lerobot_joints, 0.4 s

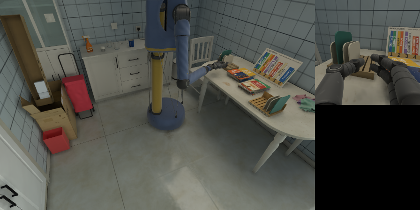R joints 2 29 -50 111 15 -9 109, 663 63 867, 81 58 -7, 59 -81 1, 14, tips 0 -19 176, 15 17 178, -15 18 178. Torso joints 817. Base. Camera -89 -1807 1754, -2 77 -64, 100 3 1
{"j1.pos": 2.1, "j2.pos": 29.0, "j3.pos": -50.3, "j4.pos": 111.2, "j5.pos": 15.5, "j6.pos": -9.1, "j7.pos": 108.6, "grip.pos": 9, "thumb_x.pos": 0.0, "thumb_y.pos": -19.1, "thumb_z.pos": 176.3, "index_x.pos": 15.2, "index_y.pos": 17.4, "index_z.pos": 177.9, "middle_x.pos": -15.2, "middle_y.pos": 17.6, "middle_z.pos": 177.8, "t1.pos": 817.1, "forward.pos": 0.0, "left.pos": 0.0, "turn_left.pos": 0.0}

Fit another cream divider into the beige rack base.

{"j1.pos": 3.3, "j2.pos": 22.4, "j3.pos": -52.7, "j4.pos": 107.5, "j5.pos": 16.0, "j6.pos": -10.1, "j7.pos": 104.8, "grip.pos": 9, "thumb_x.pos": 0.0, "thumb_y.pos": -18.7, "thumb_z.pos": 175.7, "index_x.pos": 15.2, "index_y.pos": 17.0, "index_z.pos": 177.3, "middle_x.pos": -15.2, "middle_y.pos": 17.3, "middle_z.pos": 177.2, "t1.pos": 817.3, "forward.pos": 0.1, "left.pos": -0.1, "turn_left.pos": 0.0}
